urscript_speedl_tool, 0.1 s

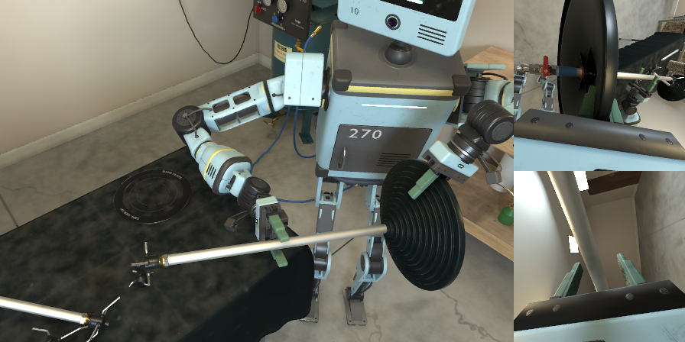R 62 746 559, 31 -14 -94, -1 99 -15, 64. L 365 665 652, -53 83 -16, -81 -55 -20, 15. Camera 959, 1 68 74, 100 -1 0

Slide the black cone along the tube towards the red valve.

speedl(in_tool([-0.002, 0.004, 0.002, 0.01, -0.04, -0.01]), a=5) # right
rq_move(107) # right
speedl(in_tool([0.002, 0.036, 0.028, 0.00, 0.00, 0.00]), a=5) # left
rq_move(255) # left
